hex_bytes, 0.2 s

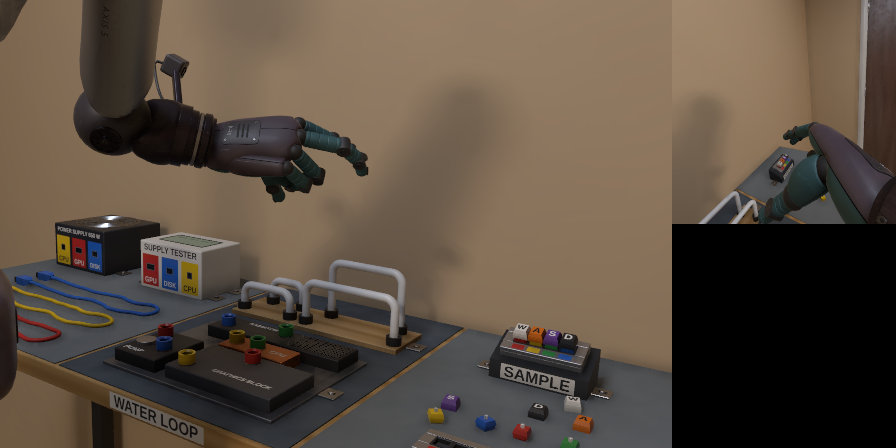R -20 82 771, 57 58 58, 82 -40 -40, 96, tips 15 -12 123, 24 105 124, 6 106 125, -10 39 69, -21 39 61. Camera 328, 1 17 98, 100 -4 0

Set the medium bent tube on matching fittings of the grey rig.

80E7E280D8227F37C130580289680C80174D80D8007738008008008007FD8077EE
